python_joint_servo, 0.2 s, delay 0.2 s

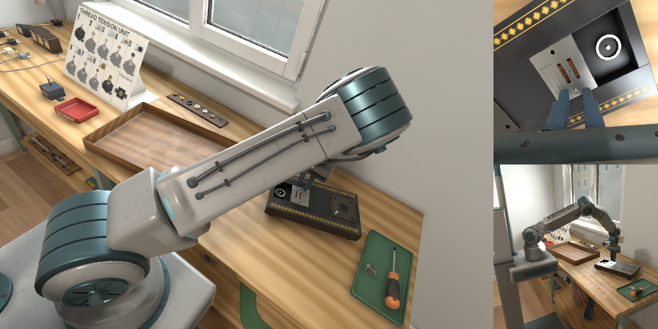R joints 37 59 36 87 -42 49 18, 625 -137 72, 0 0 -100, 5 100 0, 16. Torso joints 533. Base. Camera 3 -196 662, 66 29 -69, 55 -81 18
arm.servo_j([0.642, 1.023, 0.634, 1.519, -0.741, 0.847, 0.312])
arm.gripper.move(0.016)
torso.move(0.533)
base.move(0.000, 0.000, 0.000)

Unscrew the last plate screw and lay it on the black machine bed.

arm.servo_j([0.534, 0.969, 0.451, 1.519, -0.531, 0.777, 1.060])
torso.move(0.532)
